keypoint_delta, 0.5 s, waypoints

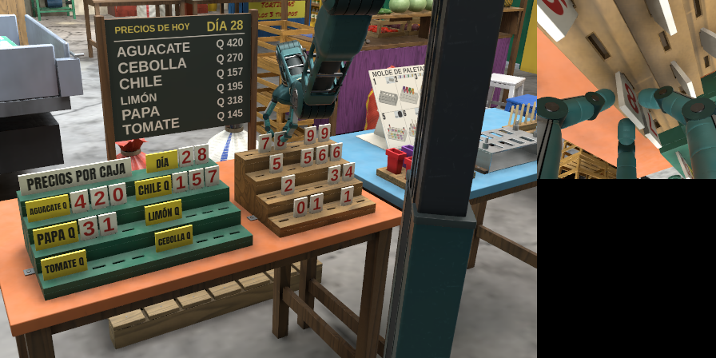R 46 516 1547, -22 97 -13, -47 -22 -85, 28, tips 0 -22 152, 19 11 153, -19 11 152. Base. Camera 709, 1 39 92, 100 -2 0

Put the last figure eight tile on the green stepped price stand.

R500506500489496484508505517t500510500i490494500m508496500 B500500500
